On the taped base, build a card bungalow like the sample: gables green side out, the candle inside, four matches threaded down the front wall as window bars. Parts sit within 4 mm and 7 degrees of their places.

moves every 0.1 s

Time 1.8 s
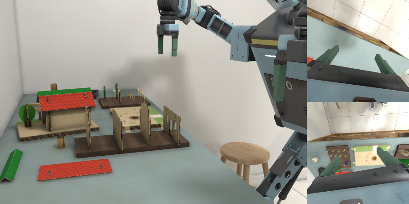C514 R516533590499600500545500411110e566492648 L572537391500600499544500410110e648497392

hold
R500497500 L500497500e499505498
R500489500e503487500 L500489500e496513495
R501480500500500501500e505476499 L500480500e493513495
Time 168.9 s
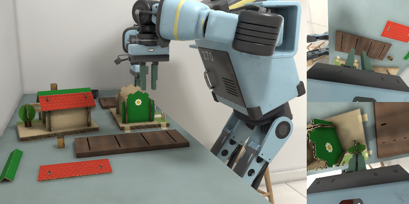C514 R484575580499600499472501596003e478515658 L497547476500600500404500472020e560505432

R499505500
hold
R500500500
hold
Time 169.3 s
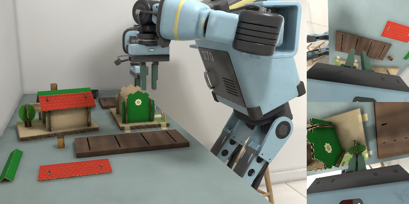C514 R485575580499600499472501596003e478515658 L498547476500600500404500472020e560505432

hold
hold
hold
hold
R500500500500500500513
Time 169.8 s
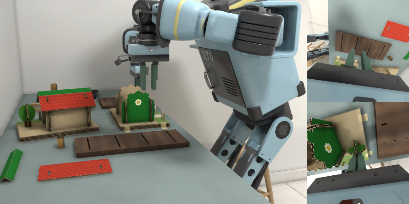C514 R485575580499600499472501596003e478515658 L498547476500600500404500472020e560505432

hold
hold
hold
hold
hold
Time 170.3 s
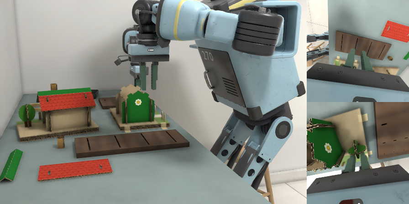C514 R485575580499600499472501596016e478515658 L497547476500600500404500472020e560505432

R500488499 L496503496500505500540
R500475500 L492507493500510500540
R499463501500501500500 L488511489500515500540
R497459502500504499500 L484513486500519500540
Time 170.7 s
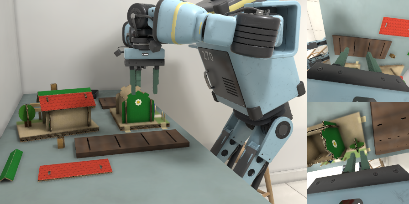C514 R484563580499600499473501596016e478511658 L493551472500600500401500488060e559506432

R492466507500513499500 L481516483500522500540
R487478513500522500500 L479518481500525500535
R485488515500526500500 L478518480500526501500
R485493515501527500500e506493514 L478518481500526501500
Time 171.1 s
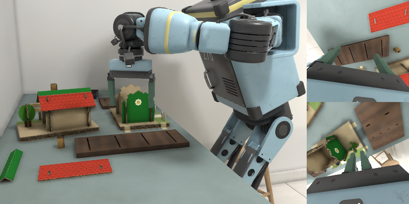C514 R479555586499600499505501600016e480506663 L484558464500600500403500525102e556509434

R485495515501527500500 L478519480500527501500
R485494514500526500500 L478518480500527500500
R486495514500526500500 L478519480500526500500
R485495515501526500500 L478518481500526501500
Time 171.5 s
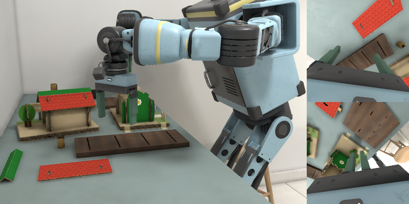C514 R472552592499600499544501590016e482504668 L475566455501600500420500561102e550512437

R485495515501526500500 L478518481500527501500e486503509
R485495515500526500500 L479518480499527501500
R486495515500526500500 L480516482499524501500
R486494515500526500500e506495510 L483514485500521501500
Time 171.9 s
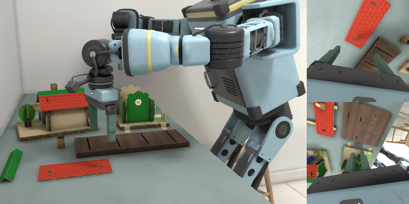C514 R466550598500600500575500566016e485503673 L466574447500600500448500586102e544514441

R487495512500523500500e504494506 L486512488500517500500
R488496511500521500500 L489509490500514500500
R491497509500517500500 L491506493500510501500
R492497508500513500500 L494504494499507501500
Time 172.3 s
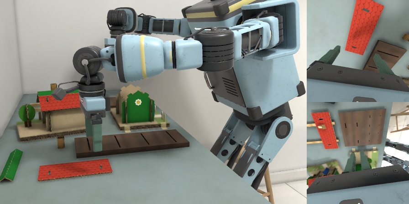C514 R461548603500600500591500541016e487502676 L461577443500600500465500594102e539516445

R495498506500509500500 L495505495499506500500
R496498504500507500500 L494505495500506500500
R496499503501506500500 L496503497500504500500
R496499503501506500500
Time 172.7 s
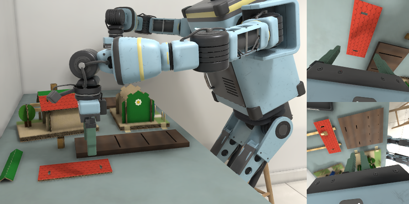C514 R459548605500600500595500531016e487502676 L459579442500600500472500596102e536517447

R498499502500504500500 L500500500
hold
hold
hold
B504500500
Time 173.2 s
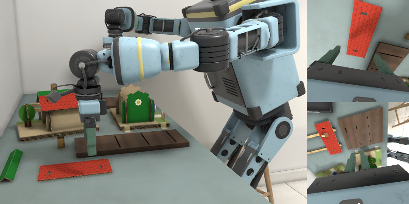C514 R459547605500600500596500529016e487502677 L459579442500600500472500596102e536517447

B515500500
B526500500
B528500500
B519500500
